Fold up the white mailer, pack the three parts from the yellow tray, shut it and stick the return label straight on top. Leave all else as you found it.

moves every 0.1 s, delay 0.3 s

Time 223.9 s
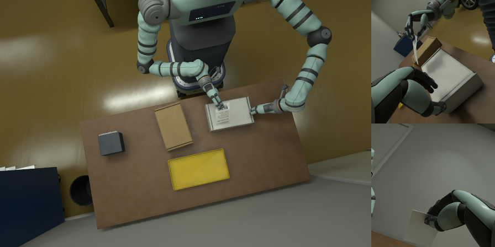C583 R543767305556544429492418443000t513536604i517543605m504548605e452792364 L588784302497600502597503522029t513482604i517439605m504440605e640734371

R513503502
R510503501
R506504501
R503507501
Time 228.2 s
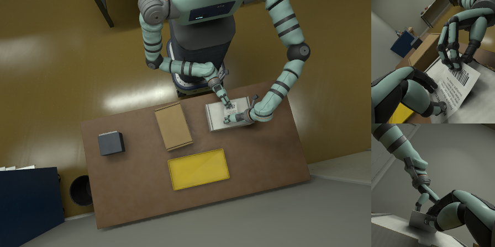C583 R555790311555544429492418443000t513535604i518543605m504548604e461797373 L559794294497600502597503522030t513482604i517439605m503440605e620741357

Rt502506498i499494497 Lt501487498i500507499m500504500
Rt501502499i499498499m500499500 Lt500489498i500504499
Rt500499500i500501500m500501500 Lt500498500i500501500m500501500
Rt500498500i500501500m500502500 Lt499503501i500498501m500500501
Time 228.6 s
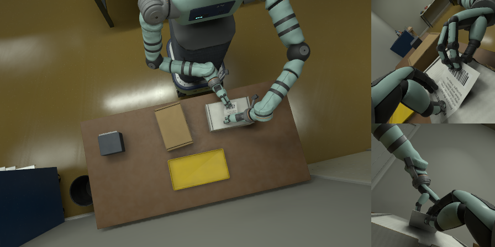C583 R555790311555544429492418443000t513536604i519543605m504548604e461797373 L559794294497600501597502522023t513477603i517444604m504440604e620741357

Rt500498500i500502500m500503500 Lt499506502i500496501m500499501
Rt500497500i500503500m500503500 Lt499507502
Rt500492500i500507500m500506500 Lt499508502i500495501m500498501
Rt500485500i500513500m500511500
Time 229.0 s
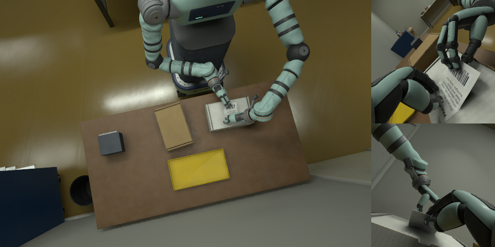C583 R555790311555544429492418443001t513534604i518545605m504549604e461797373 L558795294497600501597503522014t514471602i517446604m504442604e620741357

Rt500482500i500513501m500511501 Lt499509502
Rt501484500m500506501 Li500496501
Rt502488499
hold
